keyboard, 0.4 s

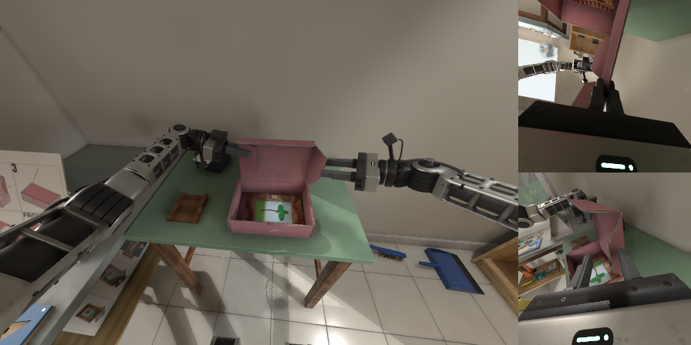R 194 314 380, -87 24 43, 44 2 90, 46. L -41 313 458, 97 21 -10, 10 1 99, 7. Base. Head 4 41. Camera 506, 0 66 75, 100 0 0

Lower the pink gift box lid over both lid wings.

R> d29 w41 k1 q13 l2 L> r1 x7
